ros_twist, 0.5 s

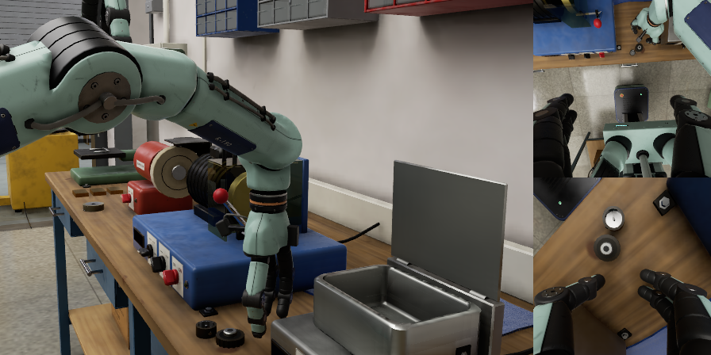R 734 -19 44, 0 0 -100, 71 71 0, 56, tips 0 -40 177, 15 39 178, -15 38 178. L 521 109 454, 0 0 -100, 0 -100 0, 152, tips 0 92 177, 15 -91 178, -15 -91 178. Camera 325 -810 433, 45 88 -18, 89 -45 1

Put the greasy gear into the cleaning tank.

right_twist: {linear: {x: -0.059, y: 0.020, z: -0.030}, angular: {x: 0.00, y: 0.00, z: 0.00}}
right_gripper: {position: 0.049}
right_thumb: {thumb_x: 0.000, thumb_y: 0.011, thumb_z: -0.002}
right_index: {index_x: 0.000, index_y: -0.007, index_z: -0.001}
right_middle: {middle_x: 0.000, middle_y: -0.010, middle_z: -0.002}
left_twist: {linear: {x: 0.000, y: 0.000, z: 0.000}, angular: {x: 0.00, y: 0.00, z: 0.00}}
left_gripper: {position: 0.152}
left_thumb: {thumb_x: 0.000, thumb_y: 0.000, thumb_z: 0.000}
left_index: {index_x: 0.000, index_y: 0.000, index_z: 0.000}
left_middle: {middle_x: 0.000, middle_y: 0.000, middle_z: 0.000}
